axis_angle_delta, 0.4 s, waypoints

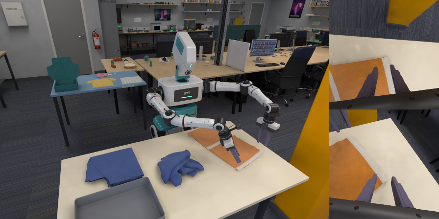R 652 86 851, 28 45 -85, 84 -54 0, 43. L 593 350 848, 0 0 -100, 98 21 0, 37. Base. Camera 1303 -677 1635, -82 35 -46, 39 92 1

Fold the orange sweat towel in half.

right position: 0.2 0.5 -4.2
left position: 0.2 0.1 -4.4; rotation: -0.02 -0.01 1.00 1.4
